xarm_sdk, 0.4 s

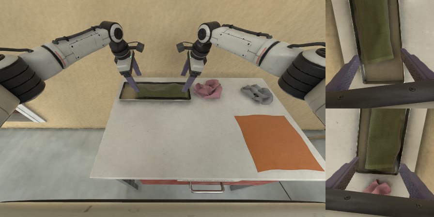R 660 -111 903, 17 18 -97, 99 -2 17, 98. L 659 131 904, 17 -18 -97, -99 -1 -17, 99. Base. Head 0 52. Camera 145 0 1331, 62 0 -79, 0 -100 0
right.set_servo_cartesian([660.2, -111.3, 903.3, 170.0, -10.5, 90.6])
right.set_gripper_position(652)
left.set_servo_cartesian([659.1, 131.4, 903.9, -170.3, -10.2, -91.1])
left.set_gripper_position(655)
base.move(0.0, 0.0, 0.0)
head.move(0.1, 51.9)

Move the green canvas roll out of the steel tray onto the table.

right.set_servo_cartesian([673.1, -111.7, 865.6, 169.7, -10.4, 90.6])
left.set_servo_cartesian([672.0, 131.3, 866.3, -170.0, -10.1, -91.1])
head.move(0.1, 52.1)
